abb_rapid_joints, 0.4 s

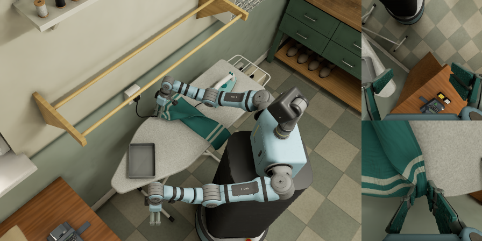R joints 50 26 46 28 -92 12, 527 -393 923, 18 14 -97, 47 85 21, 25. L joints 65 0 45 0 -110 0, 552 212 1010, 0 0 -100, 0 100 0, 120. Torso joints 413. Camera 568 733 2571, -8 -54 -84, -100 4 7
T_ROB_R: MoveAbsJ [50.4,26.4,46.2,27.6,-91.9,12.5], vmax, fine, tool0;
T_ROB_R: g_MoveTo 25.2;
T_ROB_L: MoveAbsJ [65.3,0.0,44.9,0.0,-110.2,0.0], vmax, fine, tool0;
T_ROB_L: g_MoveTo 120.0;
Set_torso [413.1];

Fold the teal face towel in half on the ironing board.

T_ROB_R: MoveAbsJ [50.9,26.0,47.1,25.7,-93.3,13.0], vmax, fine, tool0;
T_ROB_R: g_MoveTo 13.9;
